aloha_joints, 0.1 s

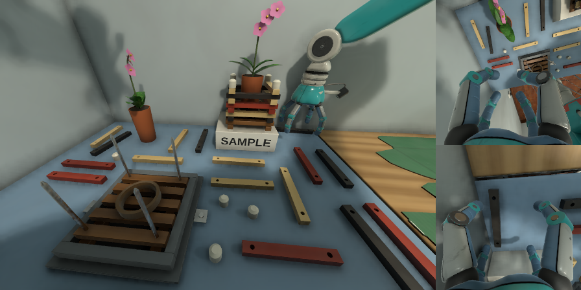R joints 86 80 -112 94 102 -54 -76, 444 -464 40, 1 0 -100, -19 98 0, 107, tips 0 -60 123, 60 0 123, 0 60 123, -59 0 124. L joints 111 28 -80 55 -70 98 -39, 537 62 328, 0 0 -100, 0 -100 0, 43, tips 0 28 123, 28 0 123, 0 -28 123, -28 0 123. Torso joints 432. Base. Head -25 33. Camera 157 -37 245, 76 -35 -54, -42 -91 0
[1.945, 0.480, -1.404, 0.957, -1.214, 1.718, -0.672, 0.34, 0.000, 0.028, 0.123, 0.028, 0.000, 0.123, 0.000, -0.028, 0.123, -0.028, 0.000, 0.123, 1.493, 1.394, -1.962, 1.644, 1.781, -0.934, -1.328, 0.85, 0.000, -0.060, 0.123, 0.060, 0.000, 0.123, 0.000, 0.060, 0.123, -0.059, 0.000, 0.124, 0.432, 0.000, 0.000, 0.000, -0.436, 0.575]

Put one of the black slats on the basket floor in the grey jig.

[1.945, 0.477, -1.405, 0.951, -1.215, 1.719, -0.675, 0.35, 0.000, 0.029, 0.123, 0.029, 0.000, 0.123, 0.000, -0.029, 0.123, -0.029, 0.000, 0.123, 1.480, 1.382, -1.961, 1.628, 1.783, -0.927, -1.328, 0.85, 0.000, -0.060, 0.123, 0.061, 0.000, 0.123, 0.000, 0.061, 0.123, -0.064, 0.000, 0.122, 0.432, 0.000, 0.000, 0.000, -0.434, 0.574]
